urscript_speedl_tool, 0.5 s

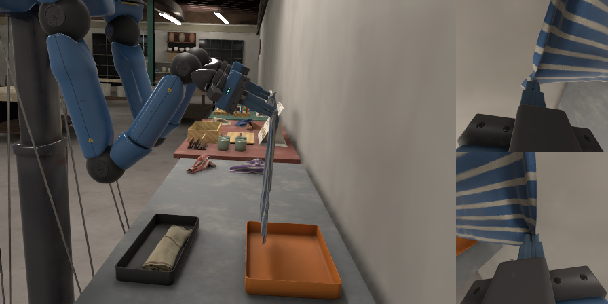R 102 108 954, 91 41 -5, 41 -91 -2, 3. L 112 87 1151, 91 41 -5, -40 91 3, 2. Base. Camera 1342, 1 22 98, 100 -4 0

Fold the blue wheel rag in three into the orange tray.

speedl(in_tool([0.000, 0.000, 0.000, 0.00, 0.00, 0.00]), a=5) # right
rq_move(240) # right
speedl(in_tool([0.000, 0.000, 0.000, 0.00, 0.00, 0.00]), a=5) # left
rq_move(255) # left
set_base([0.000, -0.075, -0.004])
